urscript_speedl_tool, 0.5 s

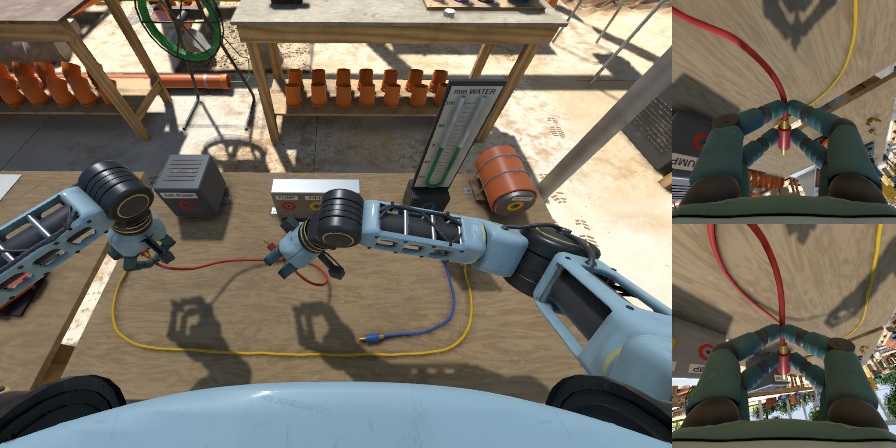R -110 511 244, -53 84 12, -51 -20 -83, 0, tips 19 -9 127, 19 4 126, -19 12 128, -19 -12 129. L -396 512 250, -35 94 -1, -56 -22 -80, 0, tips 19 9 128, 19 -5 126, -19 -11 129, -19 13 129. Base. Head 0 57. Camera 643, 0 84 54, 100 0 0

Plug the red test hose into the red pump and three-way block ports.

speedl(in_tool([-0.027, -0.066, 0.080, -0.14, 0.08, 1.21]), a=5) # right
rq_move(255) # right
set_thumb([0.000, 0.000, 0.000]) # right
set_index([0.000, 0.000, 0.000]) # right
set_middle([0.000, 0.000, 0.000]) # right
set_ring([0.000, 0.000, 0.000]) # right
speedl(in_tool([-0.032, -0.068, 0.063, -0.27, -0.16, 1.10]), a=5) # left
rq_move(255) # left
set_thumb([0.000, 0.000, 0.000]) # left
set_index([0.000, 0.000, 0.000]) # left
set_middle([0.000, 0.000, 0.000]) # left
set_ring([0.000, 0.000, 0.000]) # left
set_base([0.000, 0.000, 0.000])
set_head([0.00, 0.00])
